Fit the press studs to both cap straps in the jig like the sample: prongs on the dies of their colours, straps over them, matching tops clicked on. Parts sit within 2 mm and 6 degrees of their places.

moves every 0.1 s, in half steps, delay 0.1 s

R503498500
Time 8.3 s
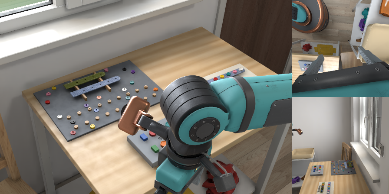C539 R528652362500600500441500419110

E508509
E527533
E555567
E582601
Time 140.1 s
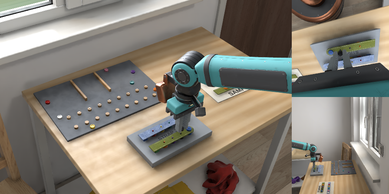C539 R544713474500600500420500440015

R501520498
R501518498
R501516498
R501516498
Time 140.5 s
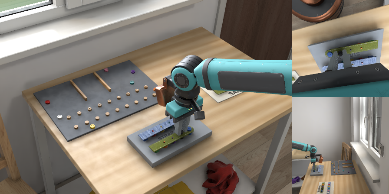C539 R544717474500600500420500440015

R501518498
R501522498
R501522498
hold
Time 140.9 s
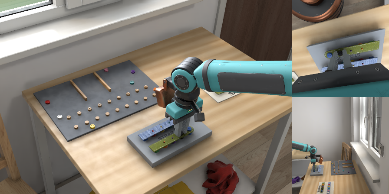C539 R544718473500600500420500440015

hold
R503512500
R504504498
R504496498
R504492498
R504490498
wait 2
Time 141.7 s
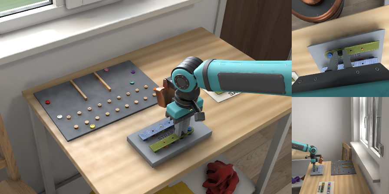C539 R544717473500600500420500440015

hold
R501498498
hold
R501500498
R500504500
hold
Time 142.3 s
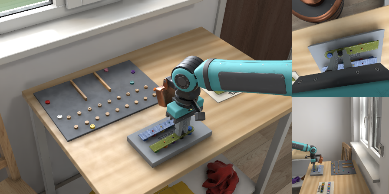C539 R544717473500600500420500440015

hold
R500500500500500500510
R500500500500500500506
hold
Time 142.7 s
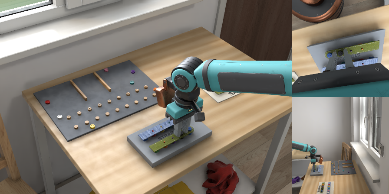C539 R544718473500600500420500440021

R503498500
R503492500
R503480500
R498466506
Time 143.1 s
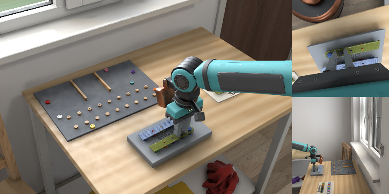C539 R544717474500600500420500440021

R491452518
R481450543
R465456576
R455470604
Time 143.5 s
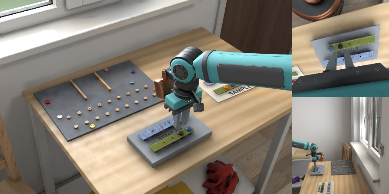C539 R541709480500600500420500440021

R448482621
R445490627500500500503
R444494628
R443496630502500501500
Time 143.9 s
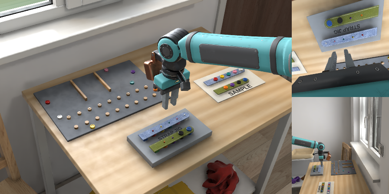C539 R532707500500600499420500440024

R443498630
R443498630
R443498627
R443498627
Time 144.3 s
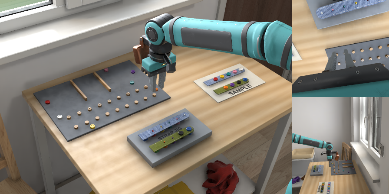C539 R522707522500600500420500440024

R443500627
R443502630
R443506630
R444514625
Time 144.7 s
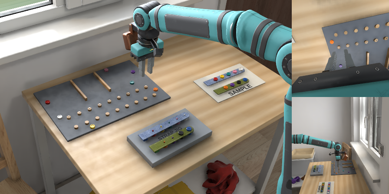C539 R512708544500600500420500440024

R447526618
R454538598
R465548574
R479548549
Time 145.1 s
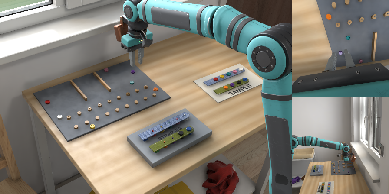C539 R504713561500600500420500440024

R489540524
R496526509
R499512502
hold
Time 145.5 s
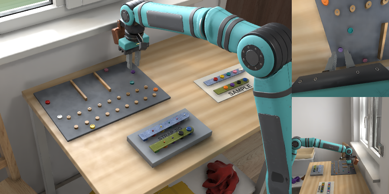C539 R503719565500600500420500440024

hold
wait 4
R499498494
hold
hold
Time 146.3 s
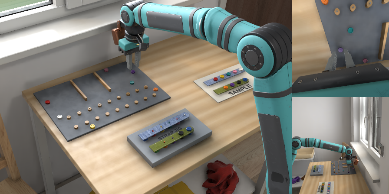C539 R503719565500600500420500440024

R501496498
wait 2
R500506497
R500514497
R500522497
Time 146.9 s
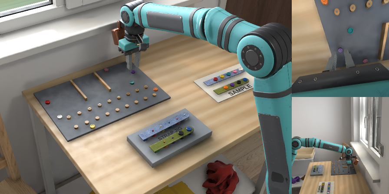C539 R503720565500600500420500440024

R501524498
R501520498
R501516498
hold
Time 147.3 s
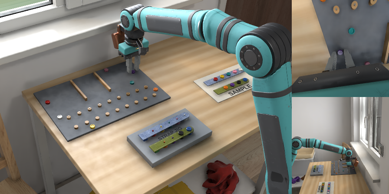C539 R503724565500600500420500440024

hold
hold
R500498497
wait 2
R501498498500500500475
hold
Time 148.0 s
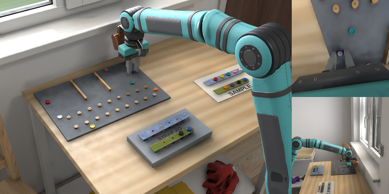C539 R503725565500600500420500440024

hold
hold
R500490497
R500480497
R501460496
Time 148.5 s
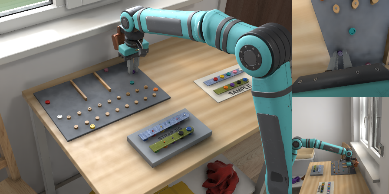C539 R503725565500600500420500440015

R503440490
R510424470
R521420441
R534430408
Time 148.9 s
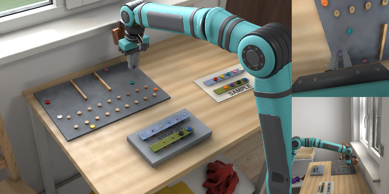C539 R503716562500600500420500440015

R543446382
R546466367
R548482361
R550492360
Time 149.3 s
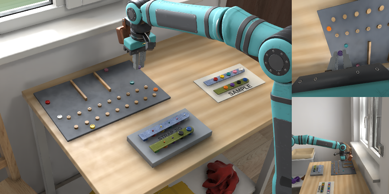C539 R509708547499600500420500440015

R550496360
R550496360
R551496361
R551498361
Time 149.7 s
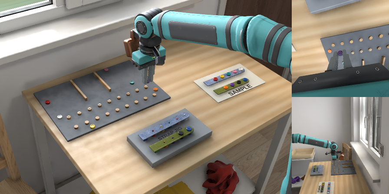C539 R518707521500600500420500440015

R551498361
R550498360
R550498360
R549502364
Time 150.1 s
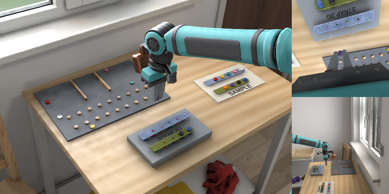C539 R527707498500600501420500440015

R548506369
R543512382
R537516400
R528520426
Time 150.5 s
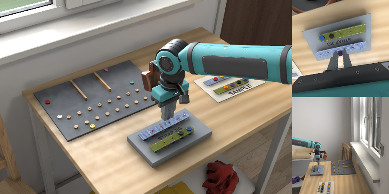C539 R534708476500600501420500440015

R517522453
R511516476
R506510489
hold
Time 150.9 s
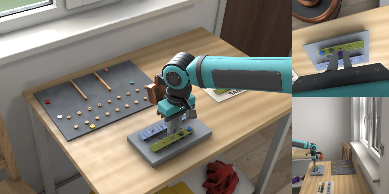C539 R537712469500600500420500440015

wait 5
R502498501
hold
hold
R501488498
R504478501
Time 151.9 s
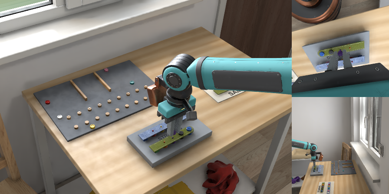C539 R537712469500600500420500440015

R517470510
R535470526
R563476547
R582486564
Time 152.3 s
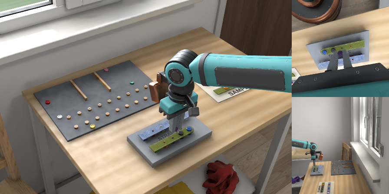C539 R540708471500600500420500440015

R595500573
R593512572
R580526560
R562536544
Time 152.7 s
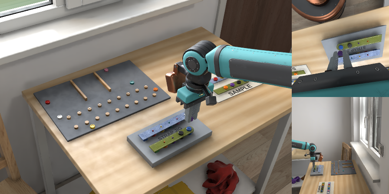C539 R555708483499600499420499440015

R538538526
R519532514
R509520504
hold
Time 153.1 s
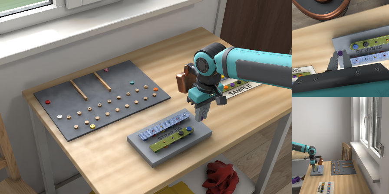C539 R561714487500600500420500440015

hold
hold
R501508498
R501518498
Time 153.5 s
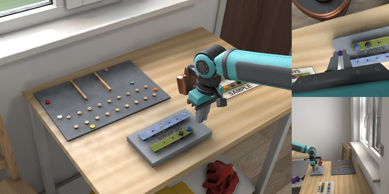C539 R561715487500600500420500440015

R501526498
R501526498
R500522500
R500518500
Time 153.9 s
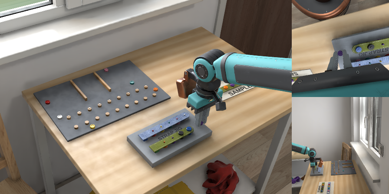C539 R561720487500600500420500440015

hold
R501504498
hold
hold
R501500498500500500510
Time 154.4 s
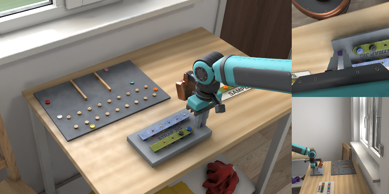C539 R561721487500600500420500440015

hold
hold
hold
R501494498
R501488498
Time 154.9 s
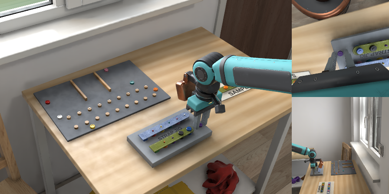C539 R561722487500600500420500440025

R501476498
R501466498
R501464498
R504472495
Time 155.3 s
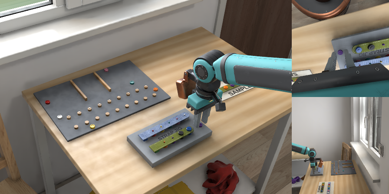C539 R561718487500600500420500440025

R504482495
hold
hold
hold
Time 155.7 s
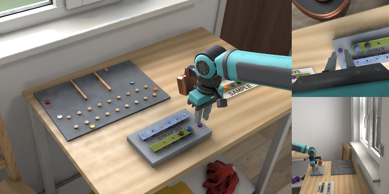C539 R561715487500600500420500440025

hold
R502508501
R500516503
R499524504
R499526502
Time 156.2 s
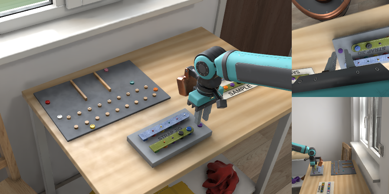C539 R561717487500600500420500440025

R500524500
R501518498
hold
hold
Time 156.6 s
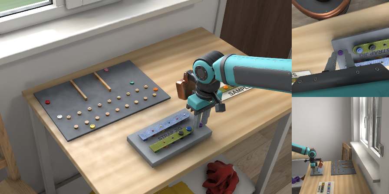C539 R561721487500600500420500440025

hold
hold
R501498498500500500474
hold
hold
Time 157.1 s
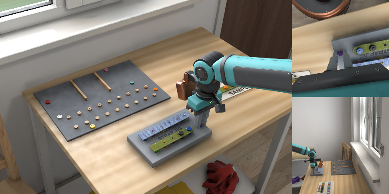C539 R561721487500600500420500440015

hold
R500494500
R500486500
R500470497
R498452496
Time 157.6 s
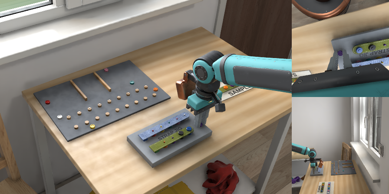C539 R561719487500600500420500440015

R487440488
R468436473
R446444455
R428460439
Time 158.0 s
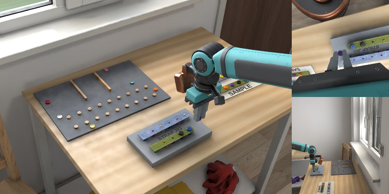C539 R557710484500600500420500440015

R419480435
R417496433
R425508439
R438518449
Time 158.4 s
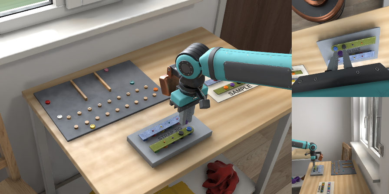C539 R543708473500600500420501440015

R458524463
R474524478
R488518489
R496510495
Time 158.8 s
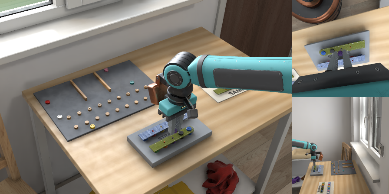C539 R537712469500600500420500440015

hold
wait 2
R501504498
R501510498
R501518498
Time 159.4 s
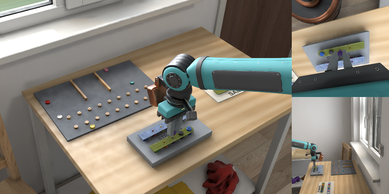C539 R537712468500600500420500440015

R501522498
R501522498
R501518498
R500514500
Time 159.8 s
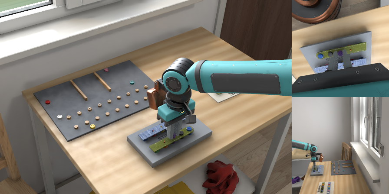C539 R537717468500600500420500440015

R500514500
R500518500
R501522498
R501522498
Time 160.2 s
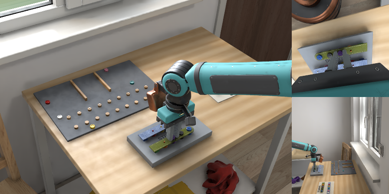C539 R537718468500600500420500440015

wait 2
R503514500
R503504500
R503498500
R504494498
R504492498
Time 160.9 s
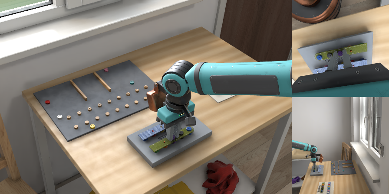C539 R537718468500600500420500440015

hold
hold
hold
hold
